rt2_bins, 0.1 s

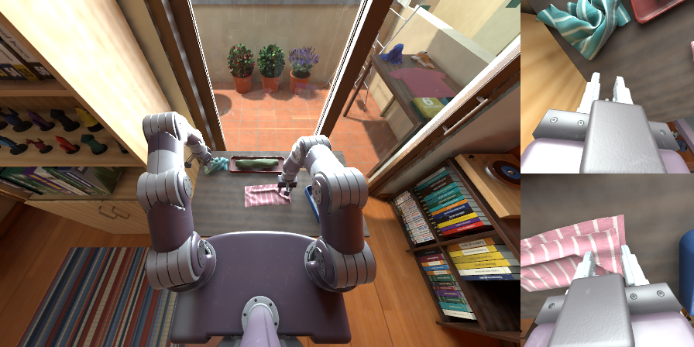R 455 -134 28, -1 2 -100, 2 -100 -2, 46. L 546 282 140, 9 0 -100, -64 -77 -6, 26. Base. Head 0 57. Camera 14 1 894, 54 0 -84, 0 -100 0

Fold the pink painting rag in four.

0 128 128 126 128 128 128 131 128 128 128 128 128 128 185 128 128 128 128 128
